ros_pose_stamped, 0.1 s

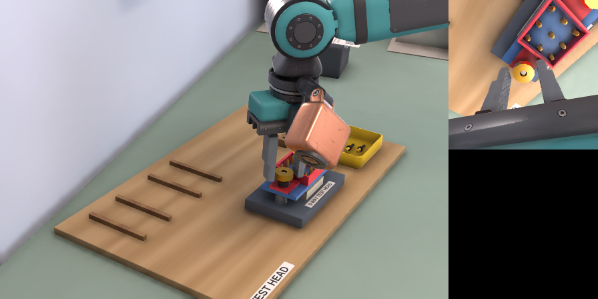R 578 373 86, 1 0 -100, -61 -79 0, 36. Camera 200 1178 575, 46 -76 -46, -84 -53 5
pose: {position: {x: 0.5783, y: 0.3726, z: 0.0859}, orientation: {x: -0.947, y: 0.322, z: -0.002, w: 0.001}}
gripper: {position: 0.0360}

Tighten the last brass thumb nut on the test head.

pose: {position: {x: 0.5784, y: 0.3732, z: 0.0864}, orientation: {x: -1.000, y: 0.022, z: 0.002, w: -0.002}}
